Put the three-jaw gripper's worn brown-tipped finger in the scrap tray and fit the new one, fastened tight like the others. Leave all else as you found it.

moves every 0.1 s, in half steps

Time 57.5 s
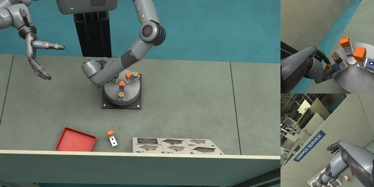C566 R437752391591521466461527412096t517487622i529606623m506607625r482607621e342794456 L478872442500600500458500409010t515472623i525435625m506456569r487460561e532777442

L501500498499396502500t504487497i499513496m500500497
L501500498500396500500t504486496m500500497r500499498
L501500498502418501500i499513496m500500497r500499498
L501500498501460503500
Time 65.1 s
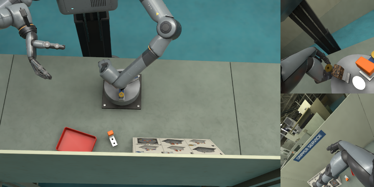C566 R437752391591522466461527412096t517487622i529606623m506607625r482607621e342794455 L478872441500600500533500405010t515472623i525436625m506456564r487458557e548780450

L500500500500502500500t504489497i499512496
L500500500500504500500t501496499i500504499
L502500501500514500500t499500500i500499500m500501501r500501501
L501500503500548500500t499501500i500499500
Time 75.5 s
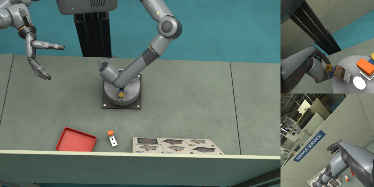C566 R437752391591521466461527412096t517487622i529606623m506607625r482607621e342794455 L478869441500600500532500405010t516472624i525436625m506456564r487458557e549779451

L502472501
L500480500
hold
hold
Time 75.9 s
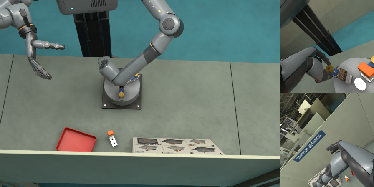C566 R437752391591521466461527412096t517487622i529606623m506607625r482607621e342794455 L478865442500600500532500405010t516473624i525436625m506456564r487458557e550777451

hold
L501476489
L501454471500498500500
L501454445500496500500
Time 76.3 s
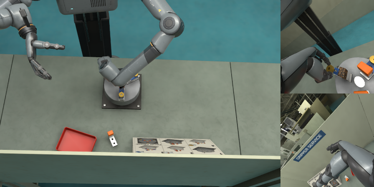C566 R437752391591522466461527412096t517487622i529606623m506607625r482607621e342794455 L478860439500600500533500406010t516473624i525436625m506456564r487458557e550775451

L500474424500494500500
L499514426500494500500
L500554442500496500500
L501576467
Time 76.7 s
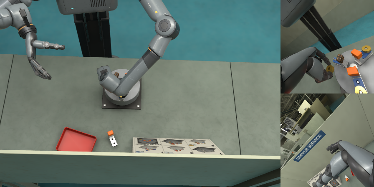C566 R437752391591522466461527412096t517487622i529606623m506607625r482607621e342794455 L478862424500600500536500407010t516473624i525436625m506456564r487458557e545778448

L502578487500498500500
L501572498
L501562503498500499500
L499544502
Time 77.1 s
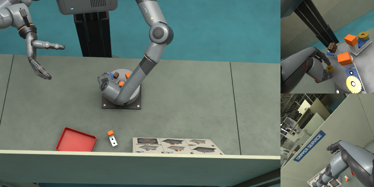C566 R437752391591522466461527412096t517487622i529606623m506607625r482607621e342794455 L478877422500600501537501407010t516473624i525436625m506456564r487458557e540787447

L500526500
L500512500e493498496
Le498496499
hold
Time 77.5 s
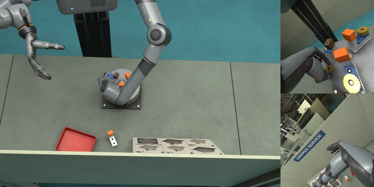C566 R437752391591521466461527412096t517487622i529606623m506607625r482607621e342794456 L478881422500600500537500407010t516473624i525436625m506456564r487458557e538788447

hold
Lt504488497i499512496m500499499r500499500
Lt501496499i499504499m500499500r500499500
Lt500501500i500499500m500501500r500501500
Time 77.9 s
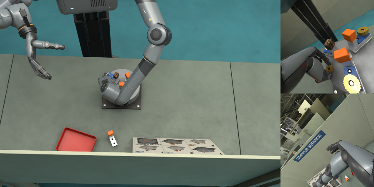C566 R437752391591521466461527412096t517487622i529606623m506607625r482607621e342794456 L478881423500600500537500407011t516473624i525436625m506455564r486457557e539789447

Li500499500m500501501r500501500
Lt500502500i500498500
Lt500502500i500498500
Lt500505500i500495500m500500501r500500502
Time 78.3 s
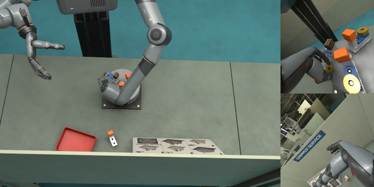C566 R437752391591521466461527412096t517487622i529606623m506607625r482607621e342794456 L478881422500600500537500407015t516476624i525433625m506456565r487458557e539789447

L500500500t501506500i501493500m500500505r500501505
Lt501504500m500500506r500501505
Lm500500506r500501506
Lm500500505r500501505
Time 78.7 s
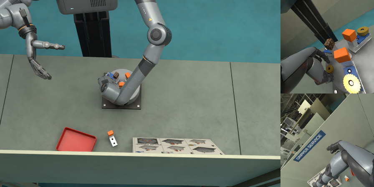C566 R437752391591521466461527412096t517487622i529606623m506607625r482607621e342794456 L478881422500600500537500407023t517481624i526426625m506456571r487460564e538789447

Lm500500504
Lr500500502
hold
L500494500
L502474501
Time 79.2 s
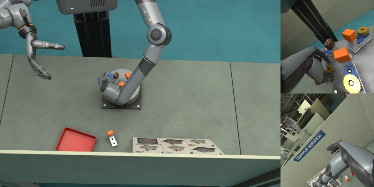C566 R437752391591521466461527412096t517487622i529606623m506607625r482607621e342794456 L478881422500600500537500407023t517481624i526426625m506456575r487460567e539788447

L502454505500506500500
L500452522500522500500
L502462541500540500500
L502474550500550500500
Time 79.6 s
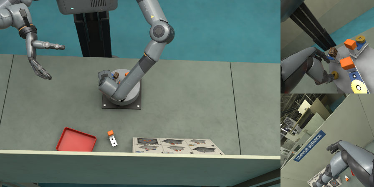C566 R437752391591521466461527412096t517487622i529606623m506607625r482607621e342794456 L479872427500600500522500402023t517481624i526426625m506456575r487460567e541782446

L502480553500554500500
L502486553501554498500
L504492549501552498500
L504514536503538499500
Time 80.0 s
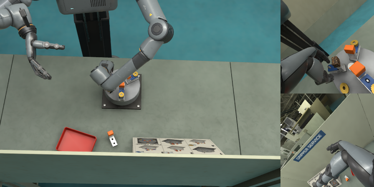C566 R437752391591521466461527412096t517487622i529606623m506607625r482607621e342794456 L479869438500600499482499402023t517481624i526426625m506456575r487460567e539777444

L505534521502522501500
L507540508500510500500
L504530502
L500516500
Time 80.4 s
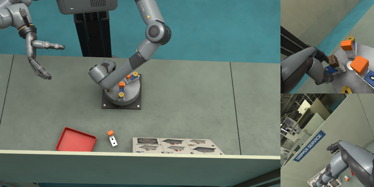C566 R437752391591522466461527412096t517487622i529606623m506607625r482607621e342794456 L480876441500600500472500404023t517481624i526426625m506456575r487460567e536781444

hold
hold
hold
L499500497
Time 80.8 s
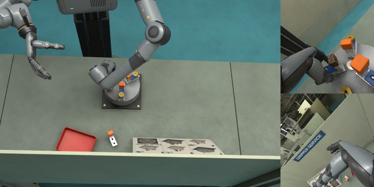C566 R437752391591521466461527412096t517487622i529606623m506607625r482607621e342794456 L480876441500600500472500404023t517481624i526426625m506456575r487460567e536781444

hold
L499498497
hold
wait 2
Lt500494500i499506500
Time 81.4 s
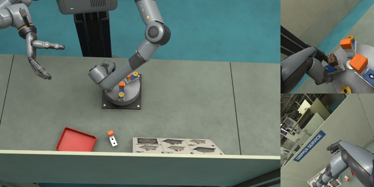C566 R437752391591521466461527412096t517487622i529606623m506607625r482607621e342794456 L480876440500600500472500404023t517481624i526426625m506456575r487460567e536781444

hold
Lt500495500i499506500
Lt500495500i499506500
Lt500496500i499506500
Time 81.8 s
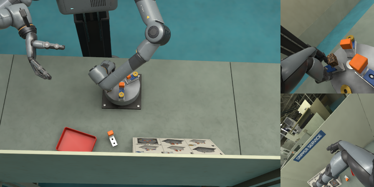C566 R437752391591521466461527412096t517487622i529606623m506607625r482607621e342794456 L480876440500600500472500404013t517474624i525433625m506456575r487460567e536781444

Lt500496500i500502500
Lt500498500i499505499
Lt501493498i499510497m500500499r500500499
Lt501488496i499515495m500500497r500500497
Lt502486496i499516494
Lt502486496i499517494m500500497r500500497
Li499516495m500500497r500500497
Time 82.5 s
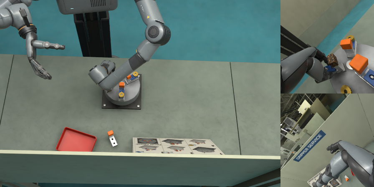C566 R437752391591522466461527412096t517487622i529606623m506607625r482607621e342794455 L480876440500600500472500404009t516472623i525436625m506456571r487460563e536781444

Lm500500497r500500497
Lm500500497r500500497
hold
L498496499m500500497r500499497
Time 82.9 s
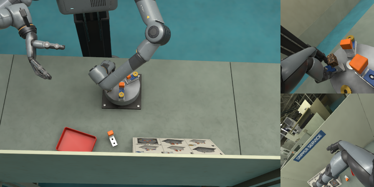C566 R437752391591521466461527412096t517487622i529606623m506607625r482607621e342794455 L480876440500600500472500404009t516472623i525436625m506456568r487460560e536781444

L498488499
L498480499m500500497r500499498
L500476500
L500476500
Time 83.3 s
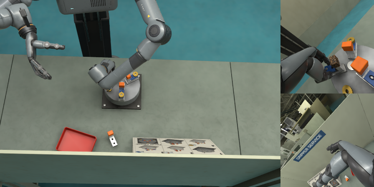C566 R437752391591521466461527412096t517487622i529606623m506607625r482607621e342794456 L480873440500600500472500404009t515472623i525436625m506456564r487458557e537779444

L498476499m500499499r500499499
L498482499
L499490502
hold
